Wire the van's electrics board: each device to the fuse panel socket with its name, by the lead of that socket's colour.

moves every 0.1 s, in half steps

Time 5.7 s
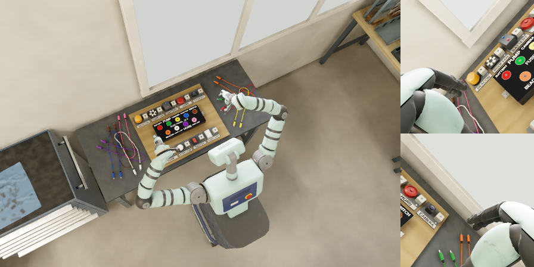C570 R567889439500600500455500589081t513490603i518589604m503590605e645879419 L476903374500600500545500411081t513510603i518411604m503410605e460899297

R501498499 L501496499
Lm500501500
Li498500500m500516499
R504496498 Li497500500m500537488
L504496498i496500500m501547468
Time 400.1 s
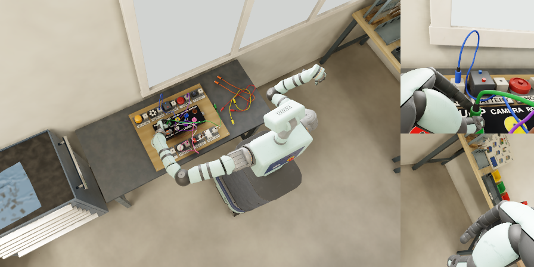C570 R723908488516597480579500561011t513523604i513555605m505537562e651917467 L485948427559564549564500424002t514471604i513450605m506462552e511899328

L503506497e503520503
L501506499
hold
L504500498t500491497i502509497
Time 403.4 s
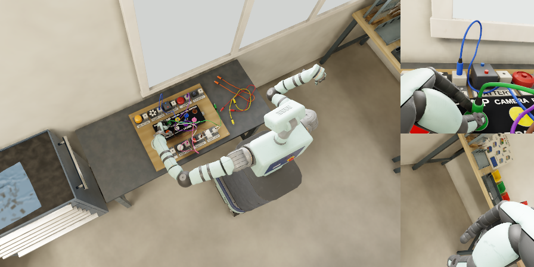C570 R723908488516597480579500561011t513523604i513555605m505537562e651917467 L484953427558564550565501424000t517469603i513450605m506462552e513908328

L507494498
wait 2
Lt500487495i503516494
Lt500496498i501506498
Lt500501500i499500500
Lt500502500i500499500
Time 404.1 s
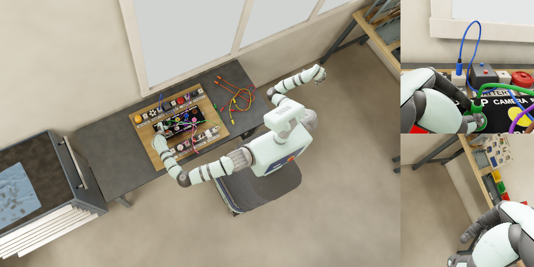C570 R723908488516597480579500561011t513523604i513555605m505537562e651916467 L485953427558564550565500424002t516469603i513447605m506462552e513908328

Lt500502500
Lt500503500i500499499
hold
hold
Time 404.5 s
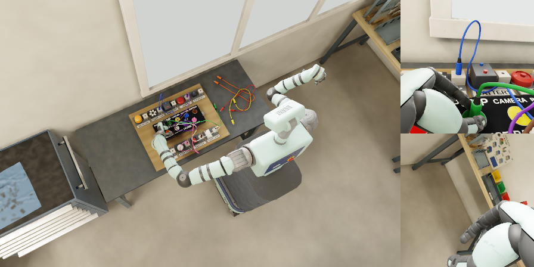C570 R723908488516597480579500561011t513523604i513555605m505537562e651917467 L485953427558564550565500424005t516472603i513445605m506462552e513908328

L501492499
L494478492
L487460485
L485434484499504501500t499502501m500501503
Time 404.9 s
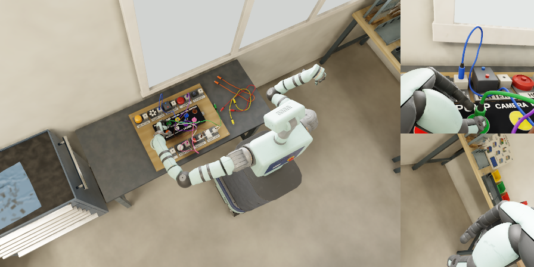C570 R723908488516597480579500561011t513523604i513555605m505537562e651917467 L483948425558564550565500424006t516472603i513445605m506462552e513905327

L492412485497508503500t498503501i500500501m500501506e491460492
L527416497493518510500t498503501m500502506
L567432512489528515500t498503500m500500503
L593454520488534516500m500500502
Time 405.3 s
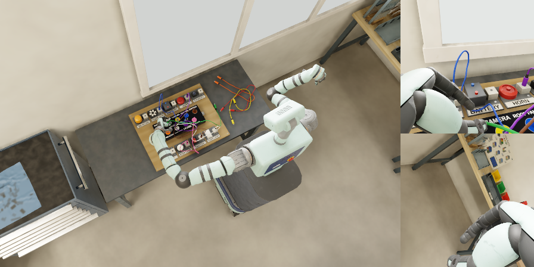C570 R722908488516597480579500561011t513523604i513555605m505537562e651917468 L488932425559570539554500416009t514476604i513445606m506464558e511894325

L604476522490536520500t499501500m500500502
L610488522491536522500
L613494521491538522500m500500502
L613496521492538520500
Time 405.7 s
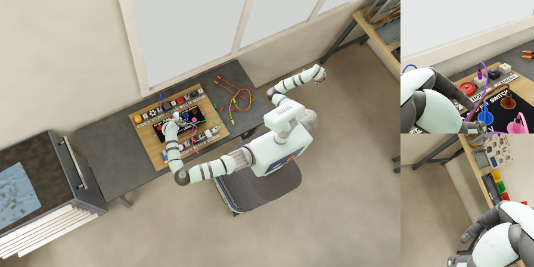C570 R723908488516597480579500561011t513523604i513555605m505537562e651917468 L508930428556581520533500406010t513477604i513445606m506464560e509887327

L612494523495536520500m500500502
L613494521498536523500
L614496520498538523500m499499501
L614496520498538523500i500499500
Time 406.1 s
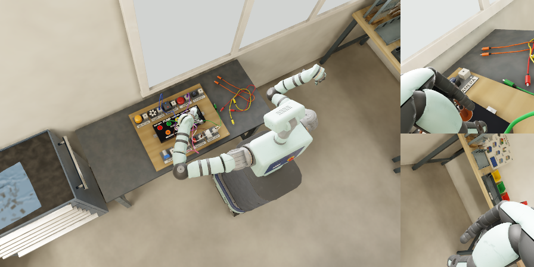C570 R723908488516597480579500561011t513523604i513555605m505537562e651917468 L535930433542591501502500400010t513477604i513445606m505464562e507889336

L613494521501536523500
L613494521504536522500
L613498519505536521500
L611506517505536521500
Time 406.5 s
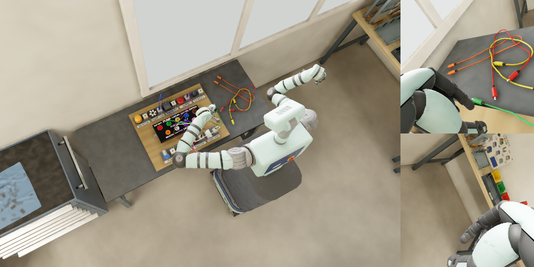C570 R723908488516597480579500561011t513523604i513555605m505537562e651917468 L560930437524597493474500403011t513477604i513444606m505463562e506895354

L607518516508536521500
L596542514509536519500
L578564509509534519500
L548576503509530517500
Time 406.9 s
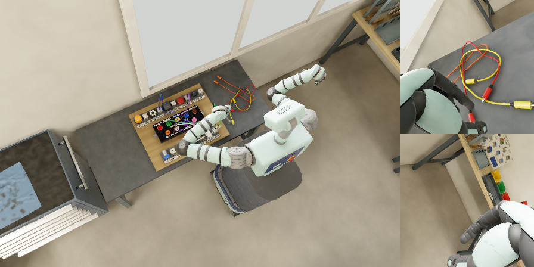C570 R723908488516597480579500561011t513523604i513555605m505537562e651917468 L580939440506600495449499414011t513477604i513444606m505463562e511906372

L523576499509524511500
L508560497507514507500
L503540497503506503500e514534488
L501518499
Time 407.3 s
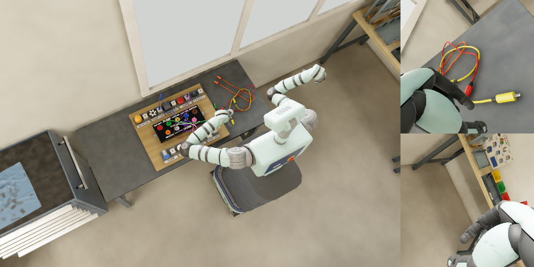C570 R723908488516597480579500561011t513523604i513555605m505537562e651917468 L583953440500600500439500421011t513477604i513444606m505463562e516916372

hold
hold
L500498497
L500498497501500501500
L496498499503504503500
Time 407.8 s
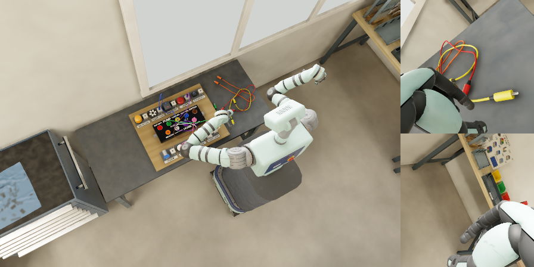C570 R723908488516597480579500561011t513523604i513555605m505537562e651917467 L582954440500600500439500421011t513477604i513444606m505463562e516917371

L486498504503514506500
L473500506508526510500
L461502508513536512500
L458510508515540511500
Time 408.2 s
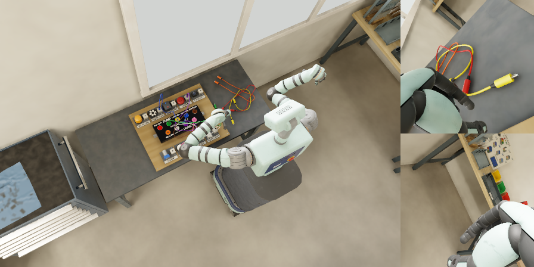C570 R723908488516597480579500561011t513523604i513555605m505537562e651917467 L578955442495600505428500430011t513477604i513444606m505463562e514914369

L465520506515538511500
L475524504512526508500
L489520501504512504500
L499514499
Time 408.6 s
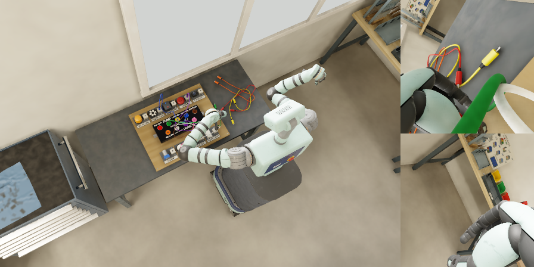C570 R723908488516597480579500561011t513523604i513555605m505537562e651917467 L571960444491598516414500450011t513477604i513444606m505463562e513914366

L501508499
L501502499
hold
L501498499
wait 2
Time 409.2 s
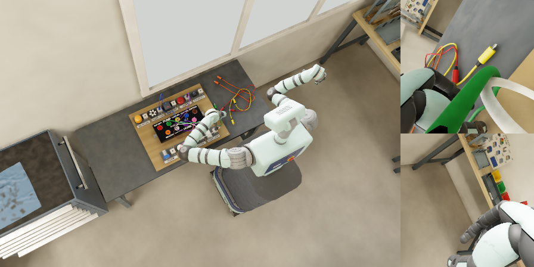C570 R723908488516597480579500561011t513523604i513555605m505537562e651917467 L571961444491598515414500450011t513477604i513444606m505463562e514915366

hold
hold
L500498497
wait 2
L501498499
hold
Lt500498500i500504500
Lt499496500i500506500
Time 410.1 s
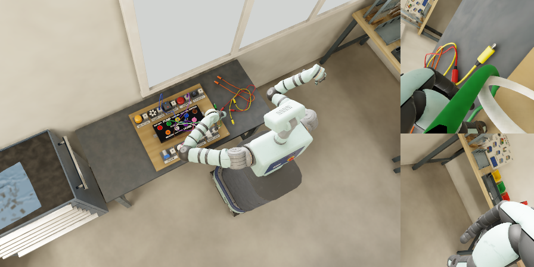C570 R723908488516597480579500561011t513523604i513555605m505537562e651917467 L570962444491598515414500450010t513476604i513445606m505463562e514915366

Li500506500
Lt500496500i501507499
Lt500496500i501507500
Lt500496500
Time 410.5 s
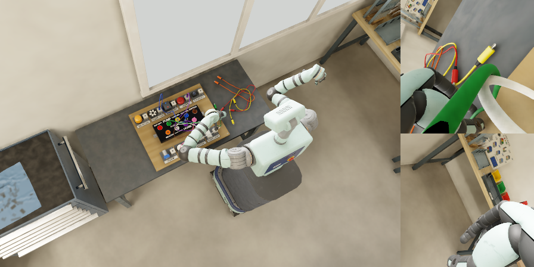C570 R723908488516597480579500561011t513523604i513555605m505537562e651917467 L570962444491598515414500450001t513472604i514453606m505463562e514915366

Lt500496500i501506499
Lt500496500i501507498
Lt500495500i501507498
Lt500495500
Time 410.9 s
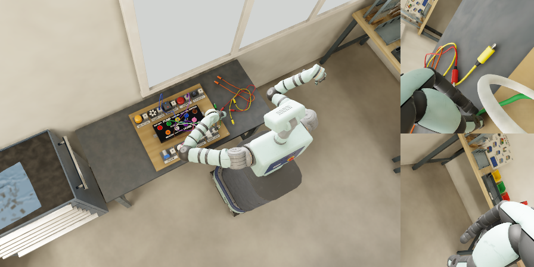C570 R723908488516597480579500561011t513523604i513555605m505537562e651917467 L570962444491598515414500450000t513469605i514455606m505463562e514915366

Lt500497499i501503499
Lt500492497i501509497
Lt501487495i502514494m501500497
Lt501483494i503517493
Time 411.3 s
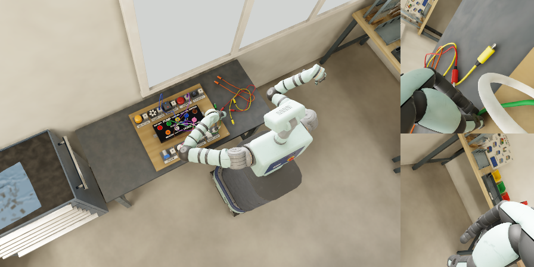C570 R723908488516597480579500561011t513523604i513555605m505537562e651917467 L570962444491598515414500450000t515469605i517457606m505463562e514915366

hold
Li497515493m500500497
Lt500483494i501516493
Lm500500497
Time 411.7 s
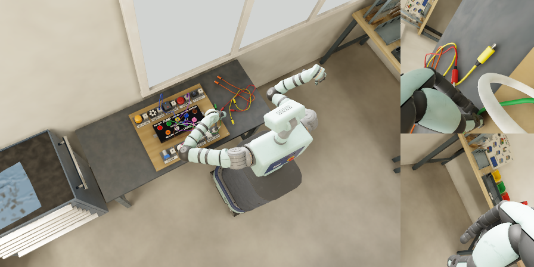C570 R723908488516597480579500561011t513523604i513555605m505537562e651917467 L570962444491598515414500450000t513469605i515456606m506463558e514915366

L501496499m500500497
L500488497
L500478497m500500498
L497466497m500500498
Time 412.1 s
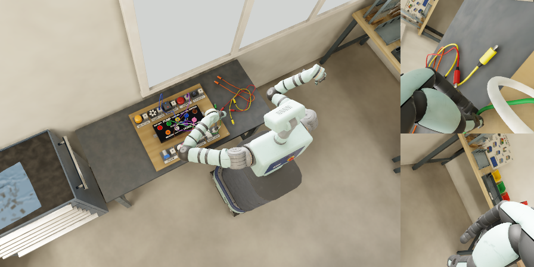C570 R723908488516597480579500561011t513523604i513555605m505537562e651917467 L570960443491598515414500450000t513468605i514456606m506463555e513914366

L497456497m500499498
L496446496
L496436496500498500500
L494430495500496500500
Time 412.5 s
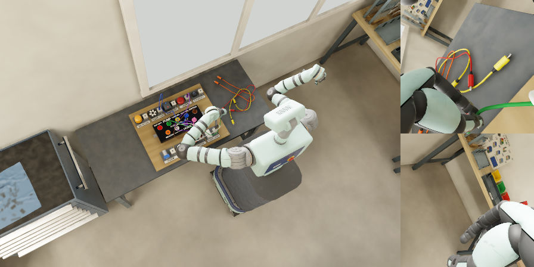C570 R723908488516597480579500561011t513523604i513555605m505537562e651917467 L569948443491598515414500449000t513468605i514456606m506462553e510906367

L494426495500494500500
L493426493501490501500e489460498
L491426492501484501500
L487428491501482501500
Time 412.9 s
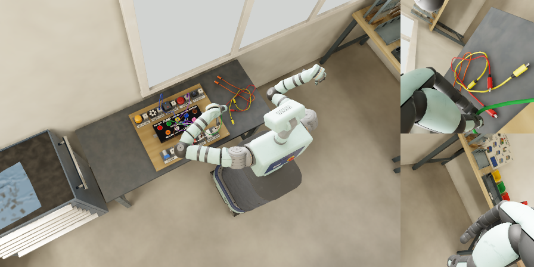C570 R723908488516597480579500561011t513523604i513555605m505537562e651917467 L567934442489598516417500444000t513468605i514456606m506462553e507896366

L485430489501482501500
L485442489501486501500
L487458491501490501500
L493478493500494500500
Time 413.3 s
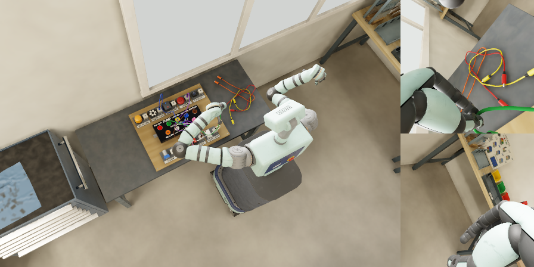C570 R723908488516597480579500561011t513523604i513555605m505537562e651917467 L563920440486598515425500433000t513468605i514456606m506462553e506886363

L498490496
hold
hold
hold
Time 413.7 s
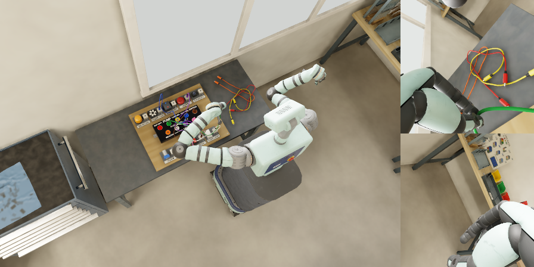C570 R723908488516597480579500561011t513523604i513555605m505537562e651917467 L563919439486598515426500433000t513468605i514456606m506462553e506886362

L501498499
hold
hold
hold
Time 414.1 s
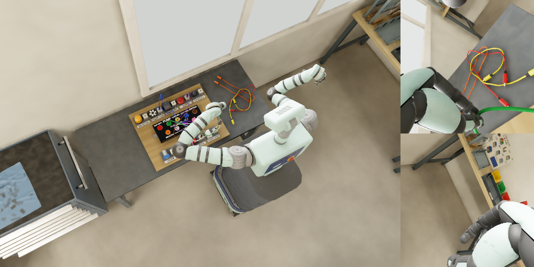C570 R723908488516597480579500561011t513523604i513555605m505537562e651917467 L563919439486598515426500433000t513468605i514456606m506462553e506886362

hold
hold
hold
hold
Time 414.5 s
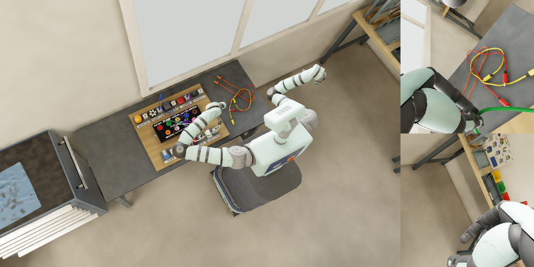C570 R723908488516597480579500561011t513523604i513555605m505537562e651917467 L563919440486598515426500433000t513468605i514456606m506462553e506886362

L493480493501494501500
L482462487501488501500
L468446479501484501500
L453436471503480503500
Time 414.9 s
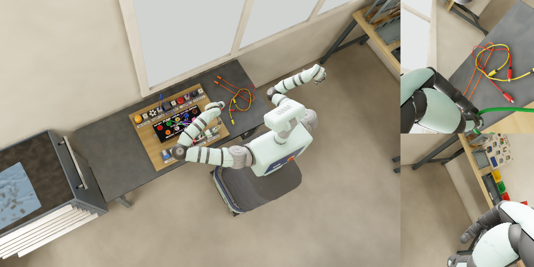C570 R723908488516597480579500561011t513523604i513555605m505537562e651917468 L559912437484598515432500427000t513468605i514456606m506462553e505880357

L443436465503476503500
L436442461501476501500
L429452460500476503500
L424460458500474503500
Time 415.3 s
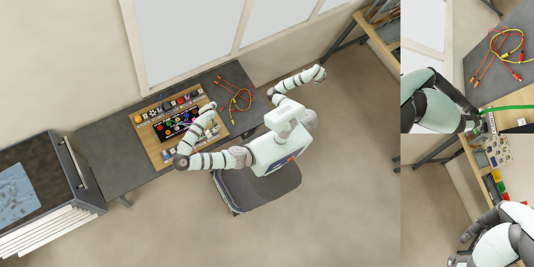C570 R723908488516597480579500561011t513523604i513555605m505537562e651917467 L544900429480597513446500416000t513468605i514456606m506462553e508867340

L422468458500474503500
L420476457502476504500
L420484457502476504500
L417488457502476504500
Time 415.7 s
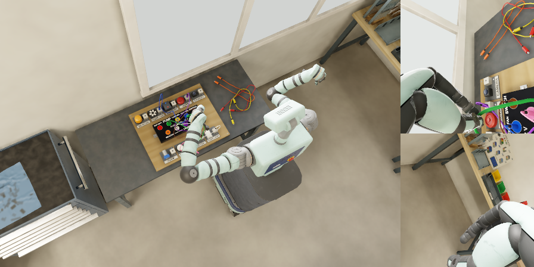C570 R723908488516597480579500561011t513523604i513555605m505537562e651917467 L525895420476597510463501407000t513468605i514456606m506462553e518852322

L417494457500476506500
L416496459499474504500
L416498459500474503500
L417498457502476504500
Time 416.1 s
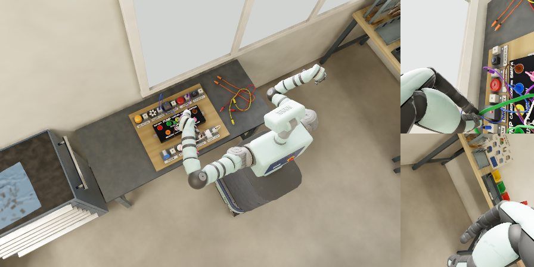C570 R723908488516597480579500561011t513523604i513555605m505537562e651917467 L508895412473596506479500402000t513468605i514456606m506462553e527845315

L419496459500476506500
L419496459499474504500
L417498457499474504500
L416498459499476504500
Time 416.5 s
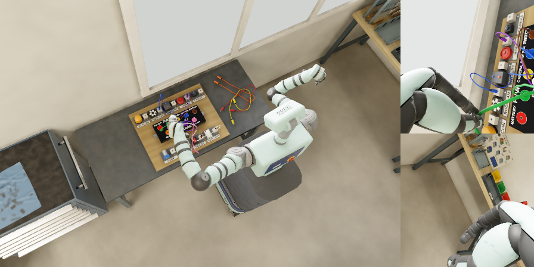C570 R723908488516597480579500561011t513523604i513555605m505537562e651917467 L489895403470595501498501400000t513468605i514456606m506462553e530843313

L417498460499476504500
L419502459499476504500
L419508459499474504500
L420514460499474504500
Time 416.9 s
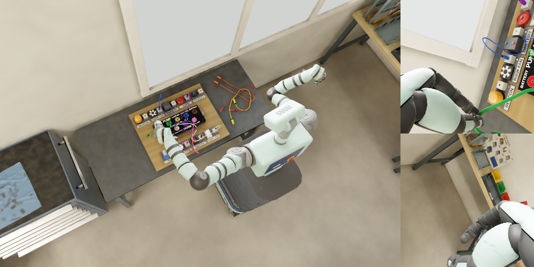C570 R723908488516597480579500561011t513523604i513555605m505537562e651917467 L470895394468595495517501401000t513468605i514456606m506462553e528844314

L422520461499476504500
L423528460497476506500
L426536460497476506500
L429542462499476504500
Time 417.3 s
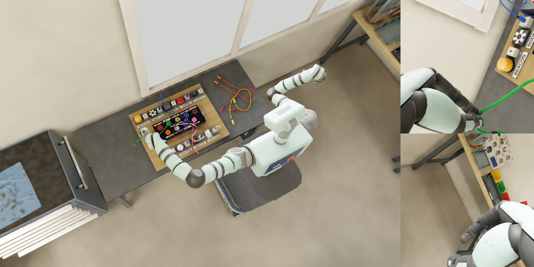C570 R723908488516597480579500561011t513523604i513555605m505537562e651917467 L452901385467594488535500406000t513468605i514456606m506462553e523848317

L432548465497476503500
L435552465497478503500
L439560466500486503500
L446568470
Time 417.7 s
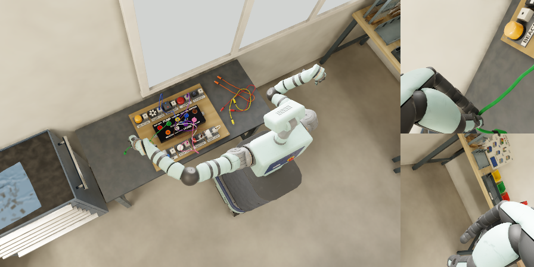C570 R723908488516597480579500561011t513523604i513555605m505537562e651917467 L434914375468593482550500414000t513468605i514456606m506462553e517856322

L458574475
L471582482499500501500
L493588496
L516588509
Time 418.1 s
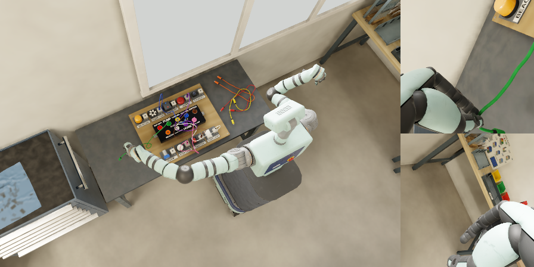C570 R722908488516597480579500561011t513523604i513555605m505537562e651917468 L427932372468593481551500414000t513468605i514456606m506462553e512866326

L535584518
L545580522
L545570522
L541560521
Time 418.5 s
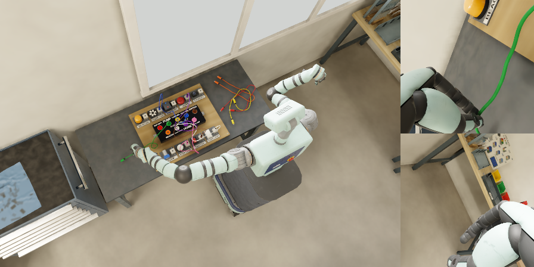C570 R723908488516597480579500561011t513523604i513555605m505537562e651917468 L435950376467593481551500414000t513468605i514456606m506462553e510871327

L532546518
L523532513
L522526509
L519520506
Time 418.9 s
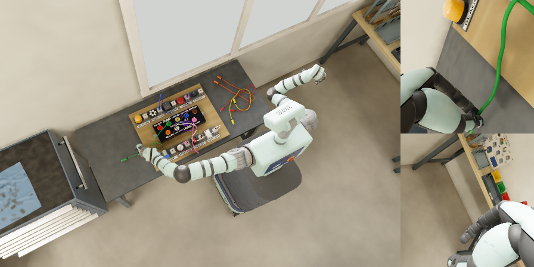C570 R722908488516597480579500561011t513523604i513555605m505537562e651917467 L440960379467593481551500414000t513468605i514456606m506462553e510875328

L516514506
L510508504
L507502501
hold
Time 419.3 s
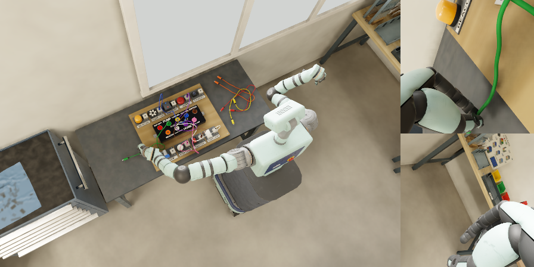C570 R723908488516597480579500561011t513523604i513555605m505537562e651917467 L442963380467593481551500414000t513468605i514456606m506462553e509877328

hold
hold
hold
hold
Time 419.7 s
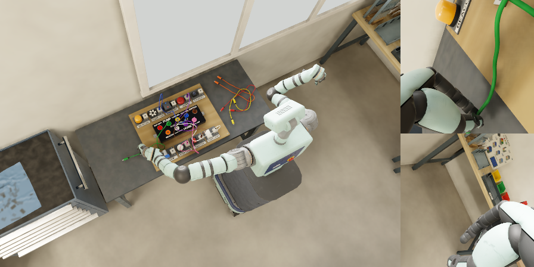C570 R723908488516597480579500561011t513523604i513555605m505537562e651917467 L442963380467593481551500414000t513468605i514456606m506462553e509877328

hold
L504494501
hold
hold
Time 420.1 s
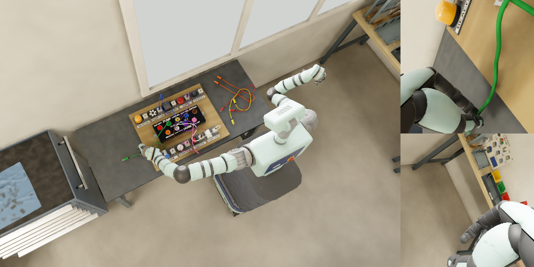C570 R723908488516597480579500561011t513523604i513555605m505537562e651917467 L442962380467593481551500414000t513468605i514456606m506462553e509876328

hold
Lt501486495i502515494m500500501
Lt501495498i501504498m500501504
Lt499505499i498492499m500500505
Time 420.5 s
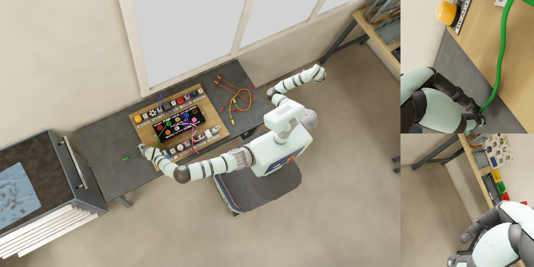C570 R723908488516597480579500561011t513523604i513555605m505537562e651917467 L442962380467593481551500414000t515469605i517455606m506463555e509876328

Lt497508499i495488499m500501507
Lt498510500i496488499m500501506
Lt499506500i498493500m500500502
Lm500500502
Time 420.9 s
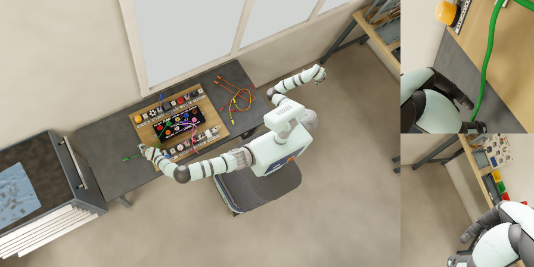C570 R723908488516597480579500561011t513523604i513555605m505537562e651917467 L442962380467593481551500414011t513477604i512444605m506463561e509876328

hold
hold
Li500501500
L504492498499500501500
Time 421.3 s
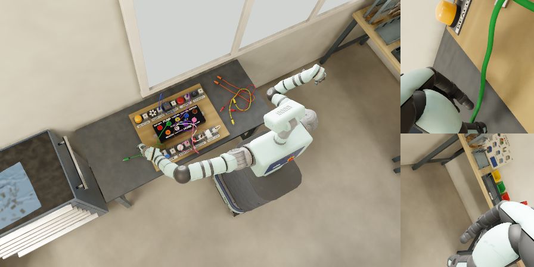C570 R723908488516597480579500561011t513523604i513555605m505537562e651917467 L442962380467593481551500414011t513478604i512444605m506463562e509876328

L504482498499500504500
L501466499495500509500t500499500
L500452497492500512500
L496446496492500515500
